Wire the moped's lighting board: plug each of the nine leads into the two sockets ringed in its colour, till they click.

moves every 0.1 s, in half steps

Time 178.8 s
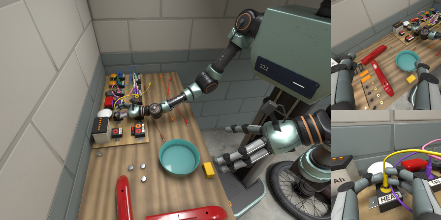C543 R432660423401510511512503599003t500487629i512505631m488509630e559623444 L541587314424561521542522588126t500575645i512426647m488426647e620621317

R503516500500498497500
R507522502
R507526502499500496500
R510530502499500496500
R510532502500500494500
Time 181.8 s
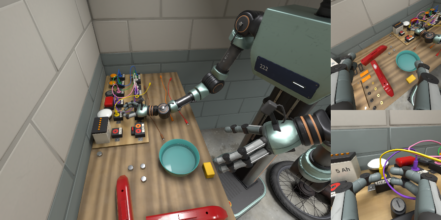C543 R446660426401506511511501599017t500482629i512516631m488516630e570627449 L541587315424561521542522588126t500575645i512426647m488426647e620621317

R634488549508506512500
R629492556474516509500
R612494555434524509500
R582496544407532508500
R562498536396536507500
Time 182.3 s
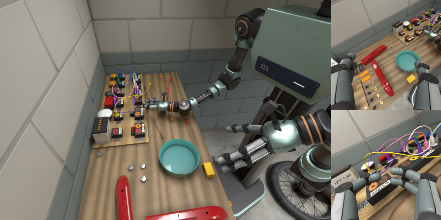C543 R474659439404509527528545585017t500482629i512516631m488516630e596629459 L541587315424561521542522588126t500575645i512426647m488426647e620621317

R550500531394538508500
R547502531397540511500
R544500533398542513500
R544498536398546513500
R544500539398550513500
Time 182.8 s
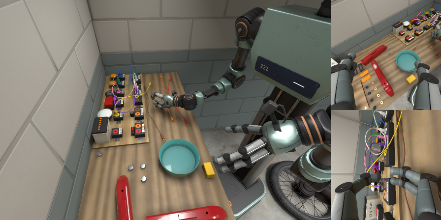C543 R486659448416533542537593502017t500482629i512516631m488516630e603627462 L541587314424561521542522588126t500575645i512426647m488426647e620621317

R542502538401552513500
R541502539402558515500
R539502540407560511500
R539504543411566510500
R538504544417568507500
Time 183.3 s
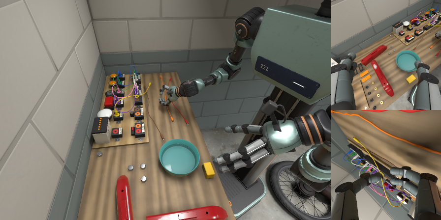C543 R497661458434561544504560420017t500482629i512516631m488516630e600622478 L541587315424561521542522588126t500575645i512426647m488426647e620621317

R533506542429570506500
R531504542436570505500
R526504540447566503500
R521502534462556501500
R517504530470550499500
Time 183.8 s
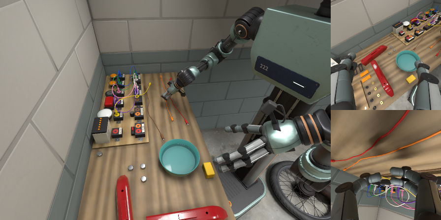C543 R504663468455579541454519413017t500482629i512516631m488516630e586607500 L541587315424561521542522588126t500575645i512426647m488426647e620621316

R515504530473548499500
R513502531475546498500
R509502532478548495500
R506504532479548494500
R506504532479548494500
